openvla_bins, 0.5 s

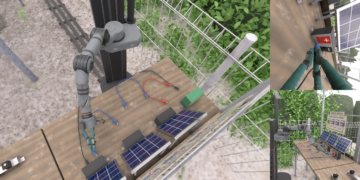R -261 359 972, 15 98 9, 66 -3 -75, 10. Base. Camera 1093, 4 -47 -88

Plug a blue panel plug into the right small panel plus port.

138 140 123 124 133 133 0 128 128 128
